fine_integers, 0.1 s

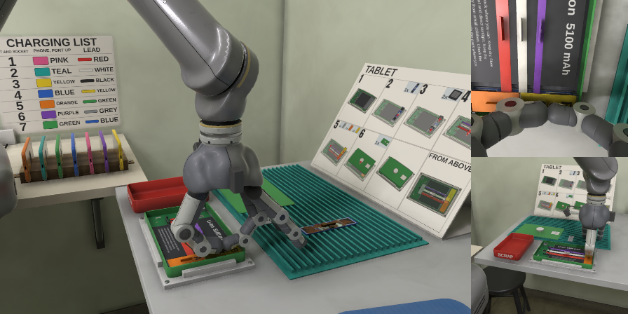R 418 -362 826, 0 0 -100, 98 -17 0, 0, tips 0 -13 156, 30 116 163, 0 7 158, -30 117 163. Camera 146 -830 1152, 51 81 -31, 85 -53 0
41766,-36233,82562,24037,20152,25,0,0,-1304,15559,3034,11644,16348,0,695,15757,-3034,11679,16333

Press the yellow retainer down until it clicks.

41770,-36220,80829,24074,20221,7,0,0,-1163,15725,3034,11558,16413,0,509,15941,-3034,11626,16385
